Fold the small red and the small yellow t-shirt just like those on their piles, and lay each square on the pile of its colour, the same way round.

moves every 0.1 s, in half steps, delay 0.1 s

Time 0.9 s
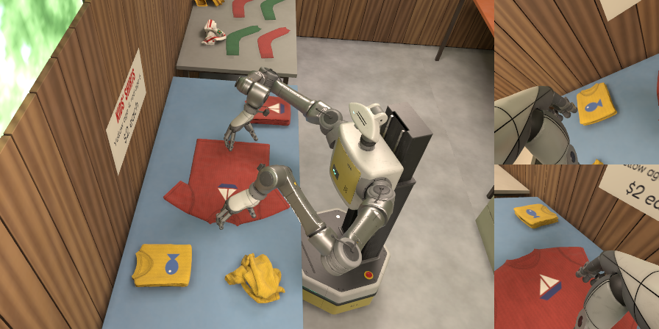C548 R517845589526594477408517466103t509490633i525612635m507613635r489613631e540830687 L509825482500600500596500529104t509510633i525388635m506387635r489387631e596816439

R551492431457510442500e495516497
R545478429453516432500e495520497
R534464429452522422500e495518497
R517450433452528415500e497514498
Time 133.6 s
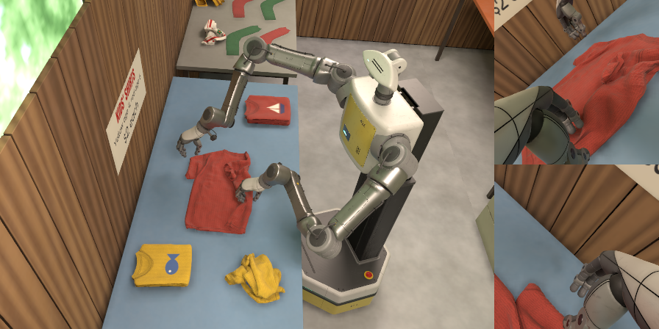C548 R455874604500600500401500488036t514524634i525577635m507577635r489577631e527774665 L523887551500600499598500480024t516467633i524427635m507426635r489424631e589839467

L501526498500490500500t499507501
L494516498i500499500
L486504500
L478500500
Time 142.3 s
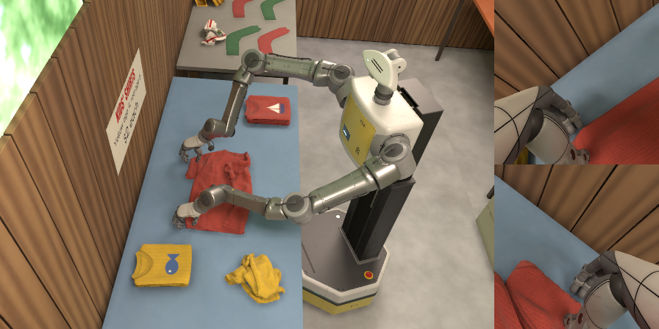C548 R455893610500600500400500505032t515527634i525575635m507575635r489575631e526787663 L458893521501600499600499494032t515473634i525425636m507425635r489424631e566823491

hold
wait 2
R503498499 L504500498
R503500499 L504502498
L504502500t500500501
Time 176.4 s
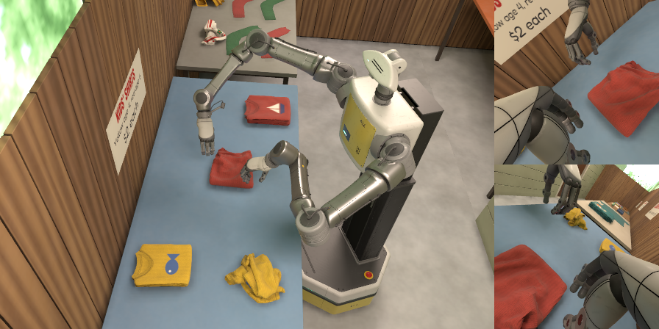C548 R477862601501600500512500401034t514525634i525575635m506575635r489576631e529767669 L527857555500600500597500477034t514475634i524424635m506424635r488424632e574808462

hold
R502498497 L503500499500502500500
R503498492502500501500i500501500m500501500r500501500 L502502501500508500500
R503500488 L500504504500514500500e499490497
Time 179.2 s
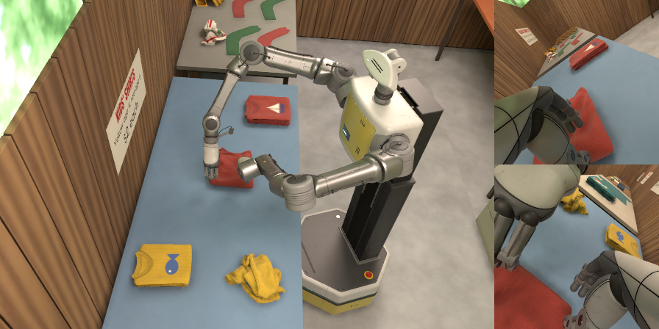C548 R484877578501599513497513401036t514524634i525577635m506577635r489578631e522767648 L520877573499599512505512401036t514475634i524423636m506423635r488422632e561791478

R508538491502502501500 L502536504503514499500e506564513
R507538497 L502538504500508500500e501540517
R504530500 L503532499
R502522501 L504524498
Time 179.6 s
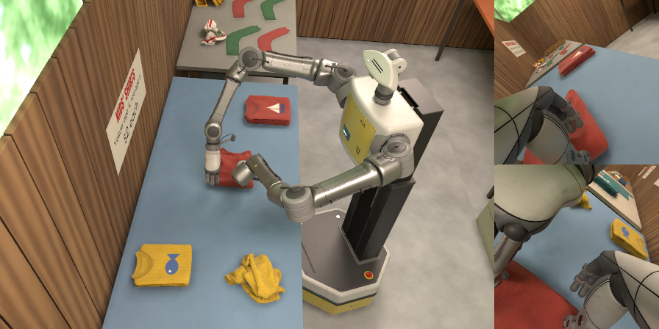C548 R486884576501599514495514401036t514524634i525577635m506577635r489578631e521772646 L519884574501599514495514401036t514475634i524423636m506423635r488422632e562799480

R503516499500502500500 L503516499
R504514498 L503514499
R502514497 L503514499
R501514498 L503514499
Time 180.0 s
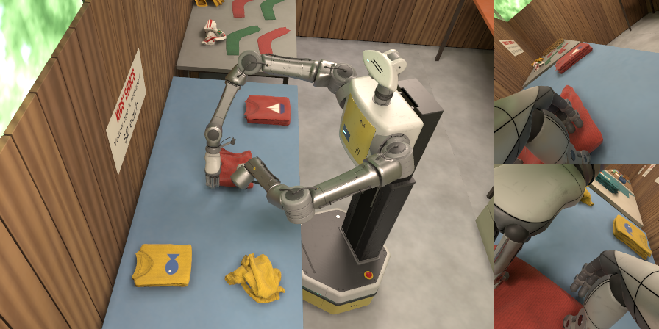C548 R486889577501599514494514401036t514524634i525577635m506577635r489578631e521777646 L520889575501599514494514401036t514475634i524423636m506423635r488422632e562803481

R503514499 L501514498
R503510499 L504510498
hold
L503500499m500499500
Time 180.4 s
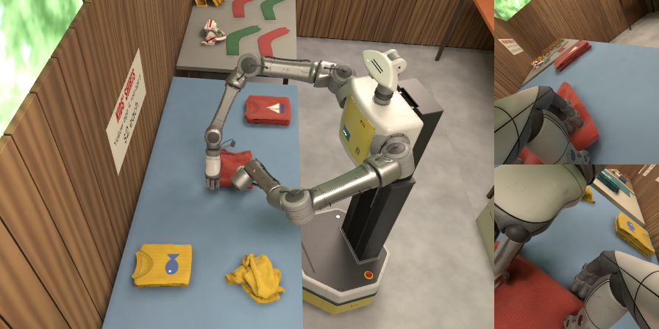C548 R485892577501599514494514401036t514524634i525577635m506577635r489578631e521779645 L520892574501599514494514401036t514475634i524423635m506423635r488422632e563805481

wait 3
Rt500499500
R503500499t500499501
hold
L503500499m501499501
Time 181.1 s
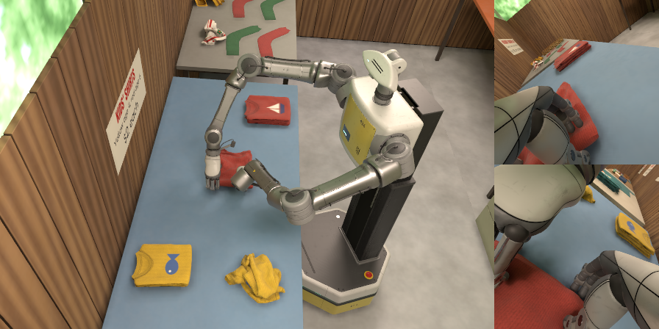C548 R485892577501599514494514401037t514524634i525577635m506577635r489578631e521779645 L519892574501599514494514401036t514475634i524423635m506423635r488422632e563806481

R502500501t500502500i500499500m500498500r500498500 Lt500498500i500502500m500501500r500503500
R502500504t500505499m500499500r500496500 L503500502t500496500r500505500
Rt501514497i500494499m500497499r500495500 L504500505t501486497i500508498m500503499r500506500
R504500505t500503500i500498500m500498500r500498500 L504500505t500498500i500503500m500503500r500503500
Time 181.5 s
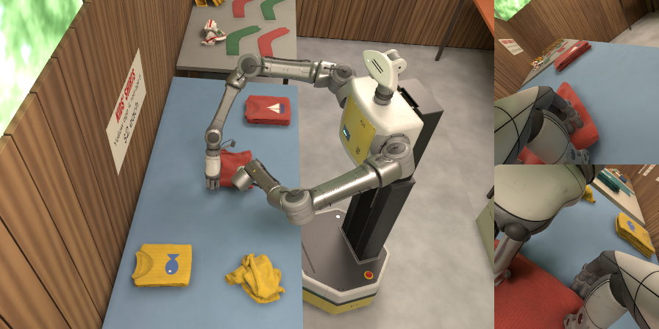C548 R485892577501599514494514401031t515528634i525575635m506576635r489574631e521779646 L520892575501599514494514401029t515471634i524426635m506425635r488426632e562806482

R504500505t500502500i500497500m500496500r500497500 L502500504t500492498i500505499m500502500r500503500
R502498504t500499501i500498501 L502500504t502479493i499513497m500506499r500503500
R502500504t500502501m500496501r500495500 L504500505t505461482i498522491m500511496r500504500
R503500507i500496500m500496500 L504500505t504463481i498522491m500512496
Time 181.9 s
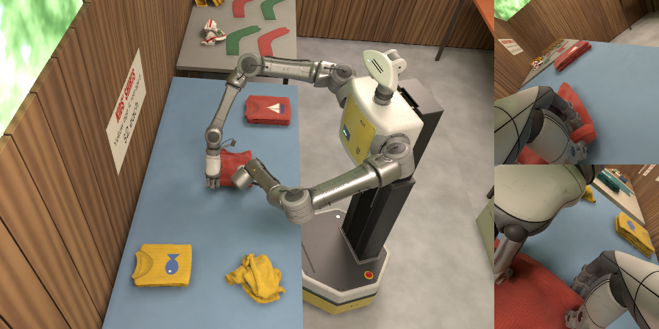C548 R486892578501599514494514401023t516532634i525572635m506572635r489571631e521779647 L520892576501599514494514401006t518455630i524434634m506430633r488430632e562806483

R503500507t500502500i500495500m500495500r500495500 L502500504t503471485i498521492m500511497r500504500
R503500507t500503500i500495500m500494500r500495500 L502502504t503473486
R503500507t500503500i500495500r500495500 L504502505t503472484i496523491m499511496r500504500
R503500507i500494500m500495500r500495500 L503500507t503470483i495524490m499513496r500505499
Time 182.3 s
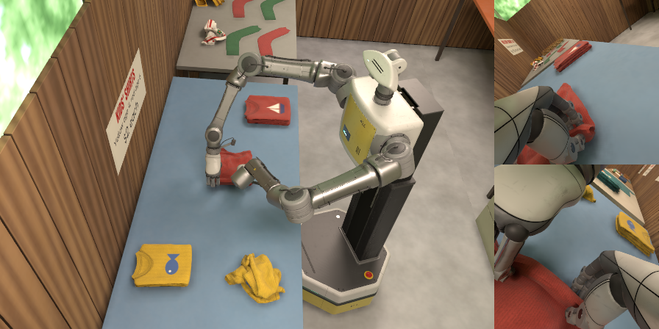C548 R486892580501599514494514401015t516536634i525568636m506567636r489566631e521779648 L520892577501599514494514401004t518453630i527434634m507432634r488433632e562806483

R501500506t500503501i500494500m500494500r500495500 L503500507t503470483
R501500506i500493499m500494499r500495500 L501502506t503469483i494524490
R501500506t501504500i500492499m500493499r500495500 L502500504t504468482m499514495r500504500
Rt501507500i500492499m500493499r500495500 L503500502t504467482
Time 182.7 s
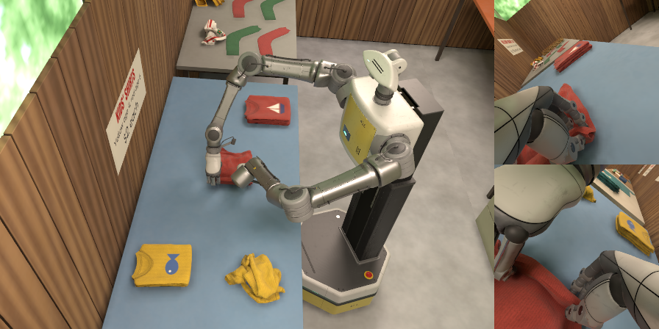C548 R486892581501599514495514401009t516537635i526563636m506562636r489559631e521779649 L520892579501599514494514401002t518453630i528436635m506433634r488436631e562806484

Rt501504499i499492499m500493499r500495500 Lt504468481i493524489
Rt501503499i499497499m500495499r500495500 Lt504468481i493526489m500514494r500503500
R501502503t503524492i497485495m500491496r500495500 Lt504468481
Rt505541482i495477490m499486493r500497500 Lt504468481i495527488
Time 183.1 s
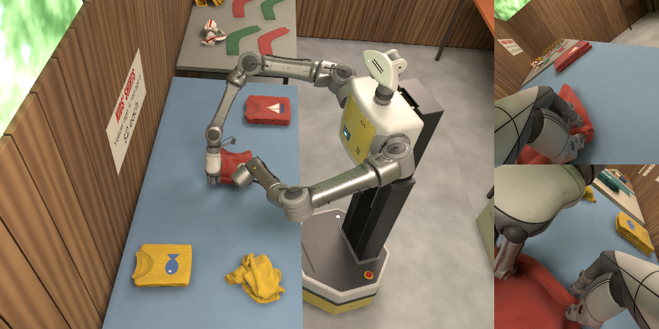C548 R486892581501599514495514401007t516537635i526561637m507560637r489554632e521779649 L520892579501599514494514401001t518452630i527436635m506434635r488438632e562806485

Rt508550471i493470485m499483490 Lt504467480m500514494r500503499
Rt507549471 Lt504466480m499515494
R502500501t507549471m498482490 L503500499t504466480
R501494503t507548472 L503494499t504466480i493526488
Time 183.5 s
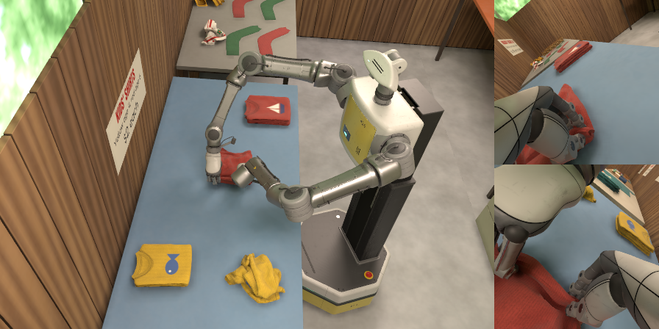C548 R486892581502599514495514401003t517540635i526559636m511561637r489554632e521779649 L520892579501599514494514401001t518452631i528437635m506435635r488439632e562806485

R501488503499500502500t507548472 L504486500t504466480r500503499
R499480502t507548472 L503478502t504466479i493527487
R501472503499500502500t507548472 L503470502498498499500t504466479m501515493
R501464503497498501500t507548472 L505464503497498501500t504465479i493528487
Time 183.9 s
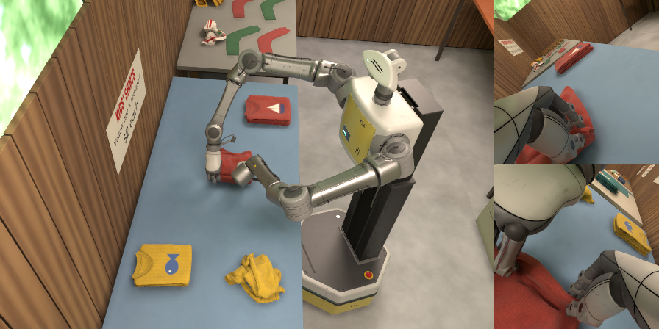C548 R485889582501599513494513401003t517541635i526559636m510561637r489554632e522777650 L520889580501599513494513401000t518452631i527436636m505435635r488440632e561804484

R500458504496498502500t507548472 L505460503497500501500t504465479
R501460506497500501500t507548472 L506458506497500501500t504465479e492468505
R502460508497500501500t507548472 L505458508497500501500t505465479m499516493r500503500e490462508
R502460508496500500500t507548472m495481490 L504460509496500500500t505465479
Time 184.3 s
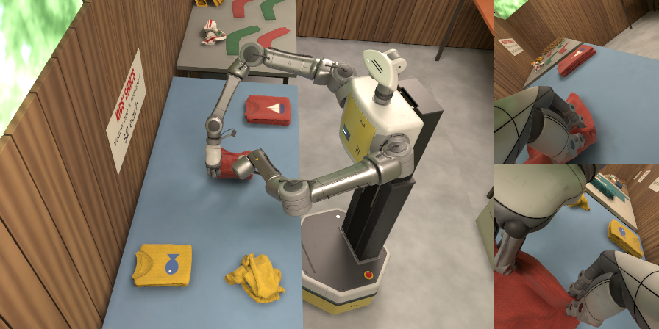C548 R485881583500599511495511401003t517541635i526559636m510561637r489554632e523772654 L520881581501599511495511401000t518452631i528437636m507435635r488440632e559796484

R502462511496500500500t507548472 L505460510496500500500t505464479
R501460513496500500500t507548472 L506460513497500501500t505464478i493528486
R501460513494500501500t507548472 L504462512496500500500t505464478r501503499
R501462513494500501500t507548472 L506462513494500501500t505464478i493529486m499517492
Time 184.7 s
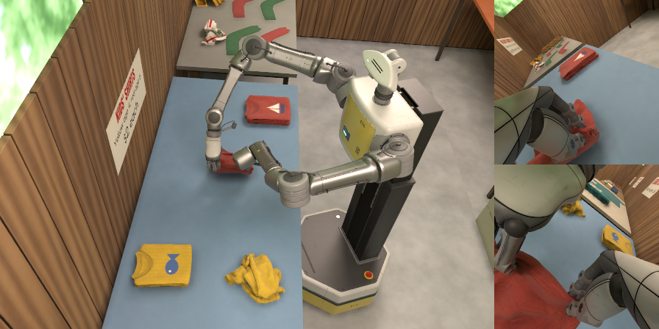C548 R485872586500600507495507400003t517541635i526559636m511561637r489554632e526766661 L520871583501600507495507400000t518452632i526436636m507435636r488441633e557786487

R502462515496500500500t507548472 L505462515494500501500t505464478
R502460515496500500500t507548472 L505464515494500501500t505464478r500503499
R502462515494500501500t507548472 L505464515494500501500t505464478e493468522
R502468515494500501500t507548472 L505468515496500500500t505464478
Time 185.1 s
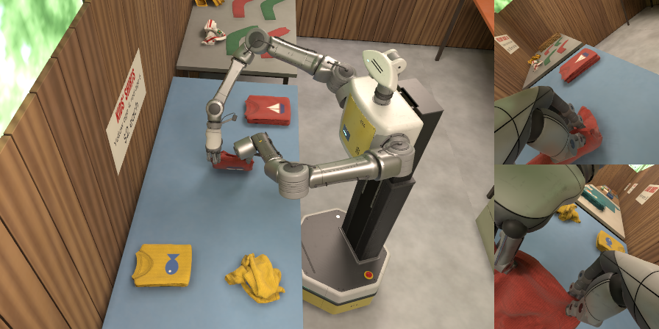C548 R486865589500600503494503400003t517541635i526559636m511561637r489554632e528763665 L520865587500600503495503400000t518452632i526436636m507436636r489442632e556781489

R503476514496500500500t507548472 L504476512496500500500t505464478
R502482508t507548472 L505482508t505464478
R502486504498500499500t507548472 L504486505497500501500t505464478
R502492501t507548472 Lt505464478
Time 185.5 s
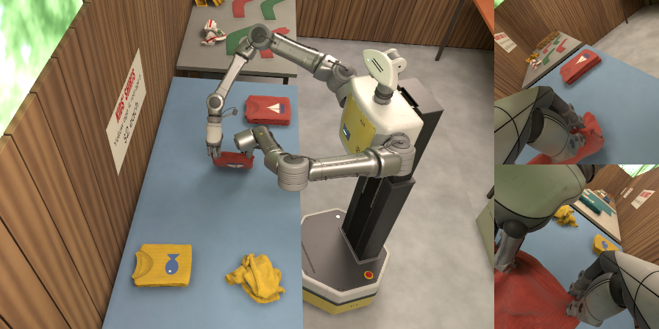C548 R486860591500600500494500400003t517541635i526559636m511561637r489554632e531760670 L521860589500600500494500400000t518452632i526436636m507436636r489442632e555775493

Rt507548472i492471485 Lt505464478
Rt507548472 Lt505464478
Rt507548472 Lt505464478
Rt507548472 Lt505464478
Rt507548472 Lt505464478
Rt507548472 Lt505464478
R503496499t507548472 L503496499t505464478
R502488501t507548472 L504490500t505464478
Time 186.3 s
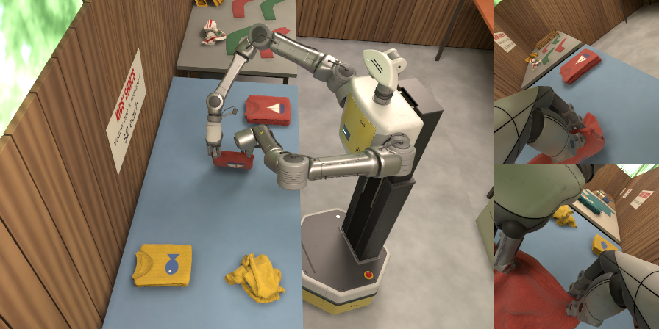C548 R486860592500600500494500400003t517541635i527559637m511561637r489554633e531760670 L521859589500600500494500400000t518452632i526436636m507436636r489442632e555774493

R502480504499500502500t507548472i492471485 L505480503t505464478
R503470507t507548472 L504470505t505464478
R504462509497500501500t507548472 L504462505497500501500t505464478
R504454509t507548471 L504456505t505464478e501470510
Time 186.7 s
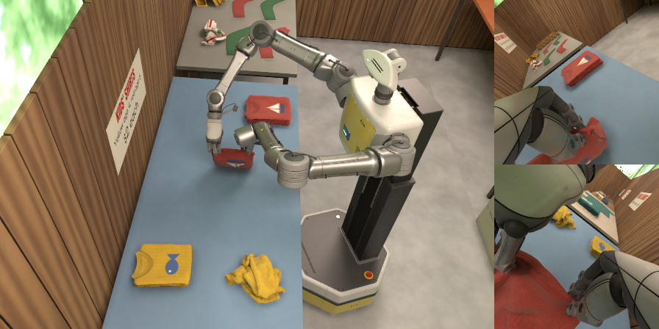C548 R486854593499600499494499400003t517541635i526559637m511561637r489554633e533757673 L521854590500600499494499400000t518452632i526436636m507436636r489442632e555771494

R502448508497502501500t507548471 L504450505497502501500t505464478
R500446507496504500500t507548471 L503446502496504500500t505464478
R500446504496504500500t507548471 L503446499494504501500t505463478
R499446502496504500500t507548472 L501448498494504501500t505463478
